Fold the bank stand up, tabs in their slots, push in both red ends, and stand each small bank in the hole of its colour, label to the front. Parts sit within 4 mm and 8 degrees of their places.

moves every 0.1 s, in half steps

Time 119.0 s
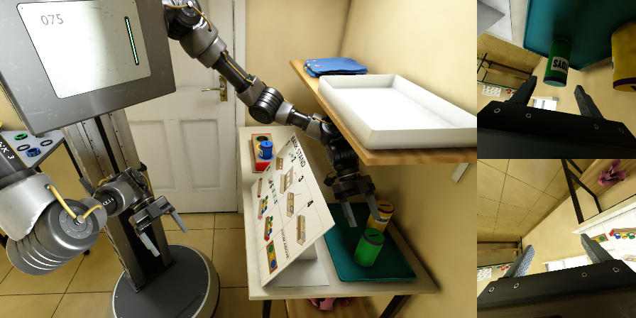C535 R451653363560564451564500577091e421587319 L592644372524567429595500533074e524586454

hold
L500498503
hold
hold
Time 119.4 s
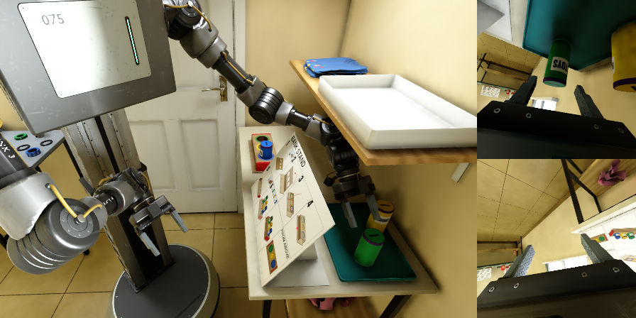C535 R451653363560564451564500577091e421587319 L592644372525567430594500533074e524586453

hold
L509524472502500501497
L517544443503500500500
L520550433503500500500
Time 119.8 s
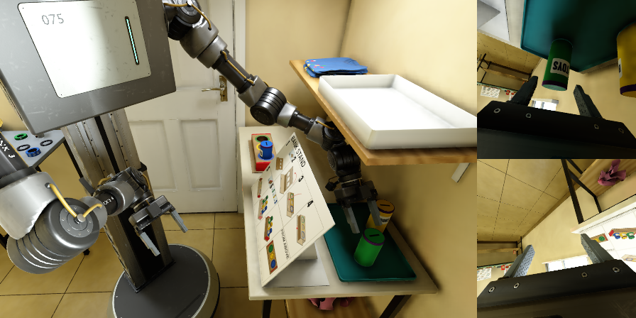C535 R451653364560564451564500577091e421587319 L594648367524567430594500533071e526584446

L518542446503498500497
L510526470
L503508490500500500497
L500500503
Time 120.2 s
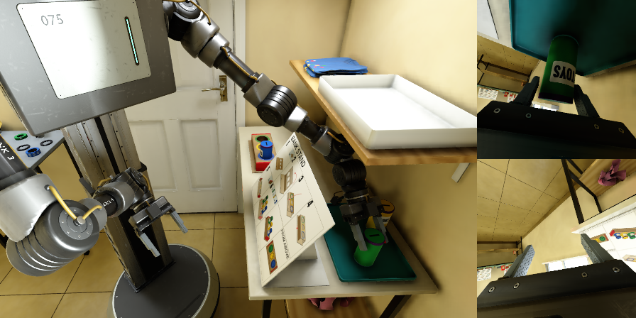C535 R451653363560564451564500577091e421587319 L596654360525568431594500533065e530578433

L500498503500500500497
hold
L500500497500500500497
hold
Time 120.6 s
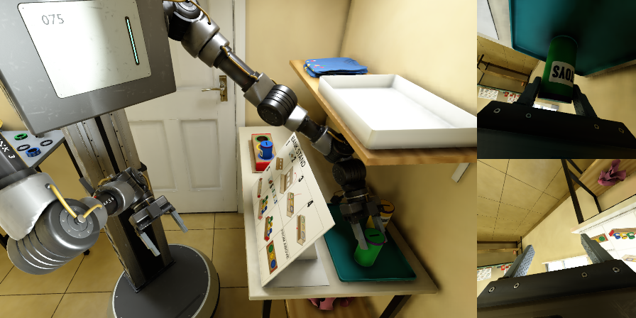C535 R451653363560564451564500577091e421587319 L596654360524568431594500533059e530577433

L500498500500500500497
hold
L500500500500500500497
hold
